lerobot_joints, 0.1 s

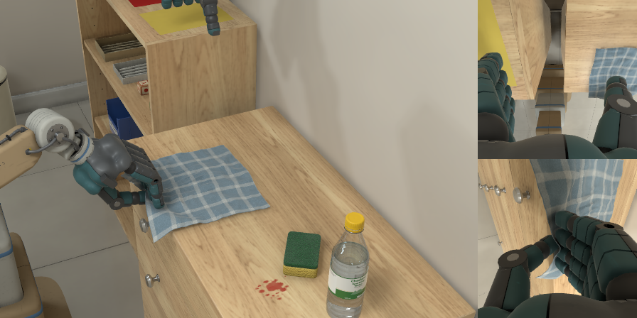R joints -22 34 131 22 -64 18, 409 -361 35, 65 1 -76, 76 -1 65, 0, tips 0 -11 181, 43 7 184, 14 7 184, -14 7 184, -43 7 184. L joints 92 -6 24 17 -107 120, 656 -69 288, 0 0 -100, 0 -100 0, 156, tips 0 97 180, 43 -93 183, 14 -93 183, -14 -93 183, -43 -93 183. Torso joints 585. Camera 92 -1513 940, 35 74 -57, 91 -42 0
{"right_j1.pos": -21.5, "right_j2.pos": 33.8, "right_j3.pos": 131.2, "right_j4.pos": 22.4, "right_j5.pos": -64.4, "right_j6.pos": 17.6, "right_grip.pos": 0, "right_thumb_x.pos": 0.0, "right_thumb_y.pos": -11.0, "right_thumb_z.pos": 180.6, "right_index_x.pos": 42.7, "right_index_y.pos": 7.4, "right_index_z.pos": 183.7, "right_middle_x.pos": 14.2, "right_middle_y.pos": 7.5, "right_middle_z.pos": 183.8, "right_ring_x.pos": -14.2, "right_ring_y.pos": 7.5, "right_ring_z.pos": 183.8, "right_little_x.pos": -42.7, "right_little_y.pos": 7.3, "right_little_z.pos": 183.7, "left_j1.pos": 92.0, "left_j2.pos": -6.3, "left_j3.pos": 24.4, "left_j4.pos": 17.2, "left_j5.pos": -107.3, "left_j6.pos": 120.3, "left_grip.pos": 100, "left_thumb_x.pos": 0.0, "left_thumb_y.pos": 96.6, "left_thumb_z.pos": 180.2, "left_index_x.pos": 42.7, "left_index_y.pos": -93.4, "left_index_z.pos": 183.4, "left_middle_x.pos": 14.2, "left_middle_y.pos": -93.4, "left_middle_z.pos": 183.4, "left_ring_x.pos": -14.2, "left_ring_y.pos": -93.4, "left_ring_z.pos": 183.4, "left_little_x.pos": -42.7, "left_little_y.pos": -93.4, "left_little_z.pos": 183.4, "t1.pos": 585.2}

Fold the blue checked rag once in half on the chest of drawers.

{"right_j1.pos": -18.4, "right_j2.pos": 34.8, "right_j3.pos": 130.8, "right_j4.pos": 24.5, "right_j5.pos": -70.3, "right_j6.pos": 18.3, "right_grip.pos": 0, "right_thumb_x.pos": 0.0, "right_thumb_y.pos": 15.3, "right_thumb_z.pos": 166.3, "right_index_x.pos": 42.7, "right_index_y.pos": -3.5, "right_index_z.pos": 179.0, "right_middle_x.pos": 14.2, "right_middle_y.pos": -3.5, "right_middle_z.pos": 179.0, "right_ring_x.pos": -14.2, "right_ring_y.pos": -3.5, "right_ring_z.pos": 179.0, "right_little_x.pos": -42.7, "right_little_y.pos": -3.6, "right_little_z.pos": 179.0, "left_j1.pos": 92.0, "left_j2.pos": -6.3, "left_j3.pos": 24.1, "left_j4.pos": 17.2, "left_j5.pos": -107.2, "left_j6.pos": 120.3, "left_grip.pos": 100, "left_thumb_x.pos": 0.0, "left_thumb_y.pos": 96.6, "left_thumb_z.pos": 180.2, "left_index_x.pos": 42.7, "left_index_y.pos": -93.4, "left_index_z.pos": 183.4, "left_middle_x.pos": 14.2, "left_middle_y.pos": -93.4, "left_middle_z.pos": 183.4, "left_ring_x.pos": -14.2, "left_ring_y.pos": -93.4, "left_ring_z.pos": 183.4, "left_little_x.pos": -42.7, "left_little_y.pos": -93.4, "left_little_z.pos": 183.4, "t1.pos": 585.2}
